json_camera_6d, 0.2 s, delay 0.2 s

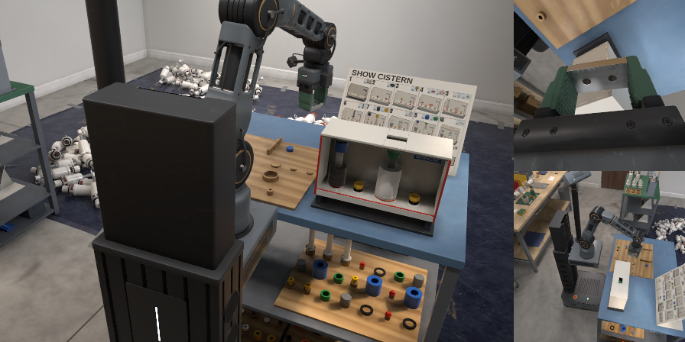R 159 -196 1277, -3 88 48, 68 -33 66, 59. Base. Camera 701, 3 -87 -48
{"arm": {"position": [0.159, -0.196, 1.277], "rotation": [-0.732, -0.346, 0.587, 0.680, -0.328, 0.656], "gripper": 0.059}, "base": [0.000, 0.000, 0.000]}

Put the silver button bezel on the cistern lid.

{"arm": {"position": [0.213, -0.196, 1.240], "rotation": [-0.497, -0.427, 0.755, 0.867, -0.205, 0.454], "gripper": 0.048}, "base": [0.000, 0.000, 0.000]}
